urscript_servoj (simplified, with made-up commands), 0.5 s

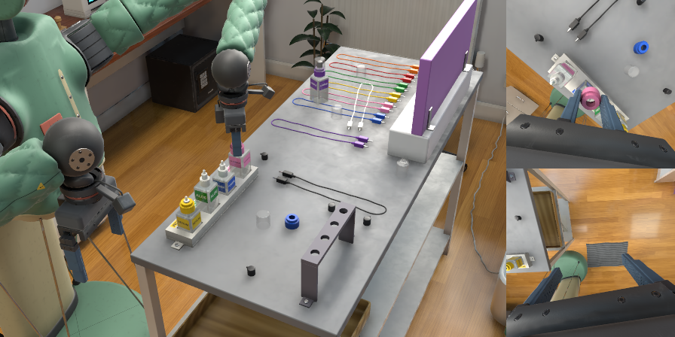R joints 110 82 -85 128 107 -107 49, 523 -444 287, 0 0 -100, 0 -100 0, 110. L joints 121 41 -115 130 105 -73 105, 563 98 157, 0 0 -100, 39 -92 0, 34. Torso joints 569. Base. Camera 1051 -1091 998, -29 76 -58, 95 32 -4
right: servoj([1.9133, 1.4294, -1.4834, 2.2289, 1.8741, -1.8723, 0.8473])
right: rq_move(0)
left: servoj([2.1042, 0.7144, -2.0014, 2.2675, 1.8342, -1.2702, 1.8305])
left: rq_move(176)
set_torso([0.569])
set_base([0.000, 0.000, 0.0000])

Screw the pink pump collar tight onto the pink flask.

right: servoj([1.9122, 1.4297, -1.4843, 2.2278, 1.8727, -1.8715, 0.8456])
left: servoj([2.2052, 0.8143, -2.0770, 2.3254, 1.8638, -1.2728, 2.4288])
left: rq_move(197)
set_base([0.000, 0.000, -0.0002])
